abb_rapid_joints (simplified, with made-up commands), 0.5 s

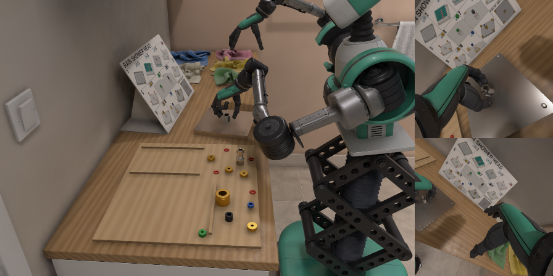R joints 75 99 -35 131 -88 80 -143, 400 -328 238, 0 0 -100, 100 0 0, 96, tips 15 -12 123, 21 106 124, 4 106 125, -13 107 122, -28 104 102. L joints 71 12 -71 107 30 -94 63, 466 -99 47, 2 1 -100, -96 27 -2, 39, tips 15 -19 125, 24 -73 126, 6 -74 125, -10 -41 62, -22 -39 56. Torso joints 212. Base. Camera 398 1110 625, 10 -87 -49, -99 -10 -3
T_ROB_R: MoveAbsJ [74.8,98.9,-35.0,131.4,-88.1,80.2,-143.3], v10, fine, tool0;
T_ROB_R: g_MoveTo 96.0;
T_ROB_R: Set_thumb [15.0,-12.0,123.1];
T_ROB_R: Set_index [21.1,105.7,124.2];
T_ROB_R: Set_middle [4.0,106.3,125.3];
T_ROB_R: Set_ring [-12.5,106.7,121.6];
T_ROB_R: Set_little [-28.1,104.4,102.2];
T_ROB_L: MoveAbsJ [71.0,12.0,-71.2,106.9,29.9,-93.9,63.3], v10, fine, tool0;
T_ROB_L: g_MoveTo 39.3;
T_ROB_L: Set_thumb [15.1,-19.4,124.6];
T_ROB_L: Set_index [24.1,-73.5,125.5];
T_ROB_L: Set_middle [6.4,-73.9,125.2];
T_ROB_L: Set_ring [-10.1,-41.2,61.8];
T_ROB_L: Set_little [-22.0,-39.5,56.4];
Set_torso [212.0];
Set_base [0.0,0.0,0.0];

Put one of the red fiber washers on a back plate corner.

T_ROB_L: MoveAbsJ [74.2,10.2,-67.3,107.3,33.2,-98.4,61.8], v100, fine, tool0;
T_ROB_L: g_MoveTo 38.3;
T_ROB_L: Set_thumb [15.1,-20.4,124.5];
T_ROB_L: Set_index [24.1,-74.0,125.5];
T_ROB_L: Set_middle [6.4,-74.5,125.2];
T_ROB_L: Set_ring [-10.1,-41.2,64.9];
T_ROB_L: Set_little [-21.5,-39.4,59.7];
Set_base [0.1,-0.2,0.0];
